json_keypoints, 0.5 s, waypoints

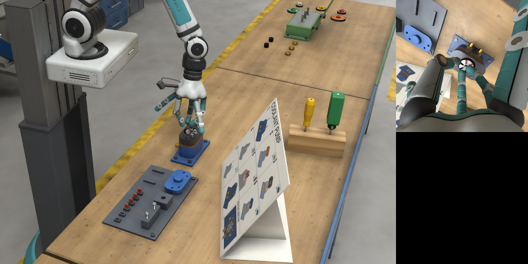R 443 -72 126, -4 -24 -97, 54 81 -22, 17, tips 0 -17 147, 112 -36 129, 10 13 147, -10 13 147, -112 -36 130. Base. Camera 853 -1444 1020, -22 81 -55, 96 28 3
{"arm": {"points": [447.3, -43.6, 242.3, 432.8, -87.1, 129.9, 452.7, -57.0, 121.7], "thumb": [0.0, -16.6, 146.7], "index": [112.4, -36.3, 129.5], "middle": [9.8, 13.4, 146.8], "ring": [-9.8, 13.0, 146.6], "little": [-112.0, -36.5, 129.7]}, "base": [0.0, 0.0, 0.000]}

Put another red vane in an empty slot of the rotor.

{"arm": {"points": [391.2, -255.9, 247.6, 391.5, -288.2, 130.5, 403.9, -253.0, 126.9], "thumb": [0.0, -16.5, 146.7], "index": [112.5, -36.4, 129.3], "middle": [10.1, 13.0, 146.9], "ring": [-10.2, 13.0, 147.0], "little": [-112.5, -36.6, 129.1]}}
